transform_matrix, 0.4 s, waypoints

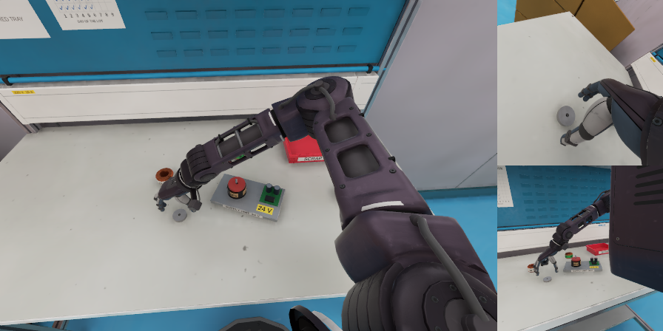R 483 -12 43, 0 0 -100, 56 83 0, 72, tips 12 -3 104, 19 82 105, 5 82 105, -8 34 54, -19 34 49. Base. Head -28 48. Camera 121 -38 557, 59 -31 -74, -47 -88 0
matrix: -0.831 0.557 -0.001 0.483 0.557 0.831 0.001 -0.012 0.001 0.000 -1.000 0.043; gripper: 0.072; thumb: 0.012 -0.003 0.104; index: 0.019 0.082 0.105; middle: 0.005 0.082 0.105; ring: -0.008 0.034 0.054; little: -0.019 0.034 0.049
base: 0.000 0.000 0.000
head: -0.489 0.837

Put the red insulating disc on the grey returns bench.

matrix: -0.831 0.556 -0.002 0.480 0.556 0.831 0.001 -0.085 0.002 0.000 -1.000 0.095; thumb: 0.013 -0.003 0.104; ring: -0.008 0.034 0.056; little: -0.018 0.034 0.049
